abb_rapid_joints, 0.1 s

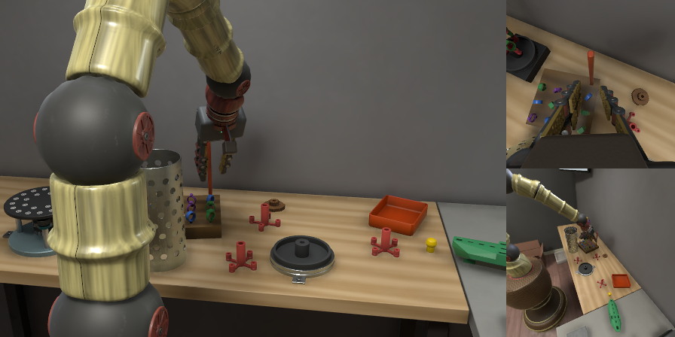R joints 22 4 27 97 36 28 -60, 658 -169 124, 52 8 -85, 17 -99 0, 36. Torso joints 124. Base. Camera -527 -82 606, 91 -14 -38, -15 -99 0
MoveAbsJ [21.9,4.2,26.9,97.5,35.8,27.9,-60.2], vmax, fine, tool0;
g_MoveTo 35.5;
Set_torso [123.5];
Set_base [0.0,0.0,0.0];

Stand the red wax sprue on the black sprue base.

MoveAbsJ [21.9,4.1,27.4,97.3,37.2,27.6,-61.4], vmax, fine, tool0;
Set_base [-0.1,0.0,0.0];
